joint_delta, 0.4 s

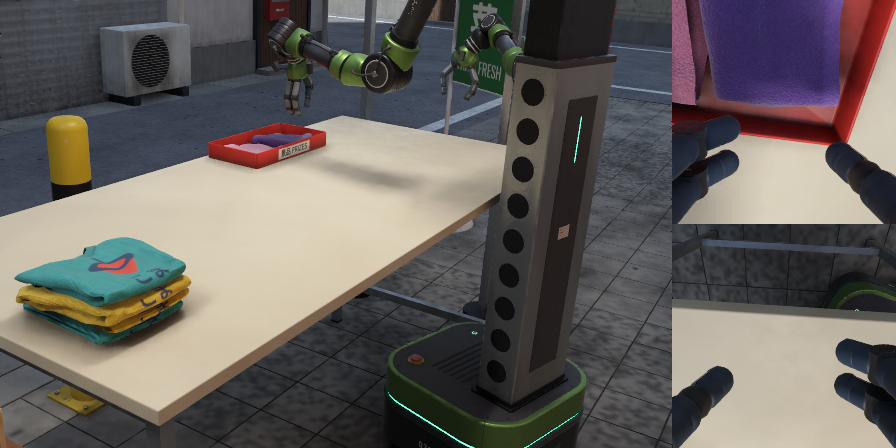R joints 31 6 104 44 -90 138, 492 -346 136, -3 27 -96, -92 -39 -9, 62, tips 0 -40 145, 12 39 147, -12 38 147. L joints 12 18 88 47 -93 109, 598 226 132, 4 -14 -99, 38 -92 14, 52, tips 0 34 145, 12 -35 147, -12 -35 146. Torso joints 694. Base. Camera -1133 1636 603, 69 -63 -35, -66 -75 4

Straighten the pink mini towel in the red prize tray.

R500500500500500500499t500500500i500500500m500500500 L541533443490474440487t500490499i500508499m500508499 B500500500
